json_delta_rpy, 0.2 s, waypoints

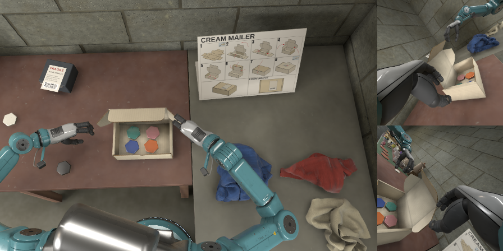R 504 -130 237, 45 37 -82, 44 70 56, 41, tips 15 19 124, 21 75 126, 4 75 126. L 464 230 162, 15 -44 -89, -54 72 -44, 42, tips 15 -18 124, 21 -75 125, 4 -75 125. Base. Camera 123 -182 1384, 32 3 -95, 7 -100 0

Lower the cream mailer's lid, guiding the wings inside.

{"right": {"position": {"x": 12.2, "y": -19.0, "z": -16.1}, "rotation": {"roll": 5.9, "pitch": 7.1, "yaw": -2.1}, "thumb": {"thumb_x": 0.1, "thumb_y": -0.3, "thumb_z": 0.0}, "index": {"index_x": 0.0, "index_y": 0.2, "index_z": 0.0}, "middle": {"middle_x": 0.0, "middle_y": 0.2, "middle_z": 0.1}}, "left": {"position": {"x": 11.8, "y": 3.8, "z": 19.6}, "rotation": {"roll": -5.1, "pitch": 3.4, "yaw": 6.4}, "grip": 0.44, "thumb": {"thumb_x": 0.1, "thumb_y": 0.2, "thumb_z": 0.0}, "index": {"index_x": 0.0, "index_y": -0.1, "index_z": 0.0}, "middle": {"middle_x": 0.0, "middle_y": 0.5, "middle_z": -0.5}}, "base": {"forward": 0.0, "left": 0.1, "turn_left": 0.0}}
